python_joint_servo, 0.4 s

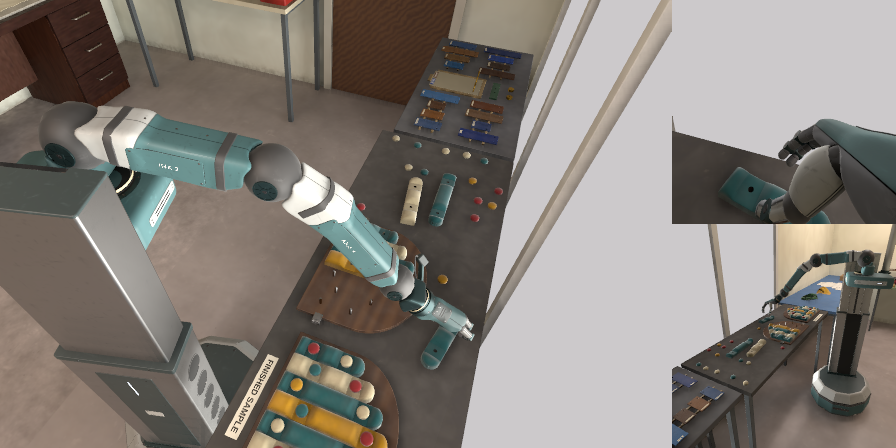R joints 92 88 55 -8 35, 59 -735 79, 33 -23 -91, -49 -87 4, 57, tips 15 10 124, 21 83 125, 4 83 125. Torso joints 864. Base. Camera -485 -502 997, 67 6 -74, 12 -99 2
arm.servo_j([1.614, 1.540, 0.959, -0.142, 0.605])
arm.gripper.move(0.057)
arm.move_thumb(0.015, 0.010, 0.124)
arm.move_index(0.021, 0.083, 0.125)
arm.move_middle(0.004, 0.083, 0.125)
torso.move(0.864)
base.move(0.000, 0.000, 0.000)

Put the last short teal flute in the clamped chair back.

arm.servo_j([1.616, 1.539, 0.960, -0.142, 0.603])
base.move(-0.022, 0.000, 0.029)
